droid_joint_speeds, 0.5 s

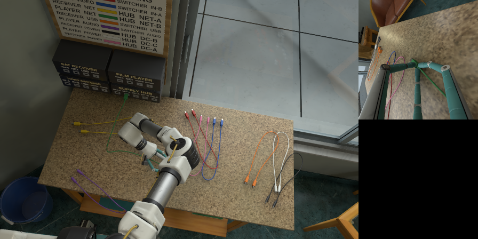R joints 77 26 -121 72 -106 98 165, 443 -323 13, -26 -70 -67, 23 63 -74, 7, tips 0 -15 199, 8 2 199, -7 2 199. Torso joints 451. Base. Camera 14 -292 1419, 45 -3 -89, 11 -99 8

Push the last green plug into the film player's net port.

[0.06, 0.02, 0.02, 0.07, 0.03, 0.06, 0.01, 0.97, 0.000, 0.000, 0.000, 0.000, 0.000, 0.000, 0.000, 0.000, 0.000, 0.000, 0.000, 0.000, 0.000]
